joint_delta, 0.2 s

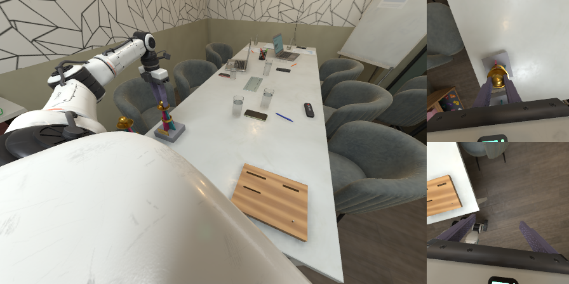R joints 113 58 -94 92 -77 105 -145, 465 -344 343, 0 0 -100, 0 -100 0, 128. L joints 49 82 -37 57 79 -98 -12, 354 706 208, 0 0 -100, 28 -96 -1, 32. Torso joints 378. Base. Head 48 47. Camera 123 60 597, 46 51 -73, 75 -67 0

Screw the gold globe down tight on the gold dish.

L498502500502503502241494 B500500500
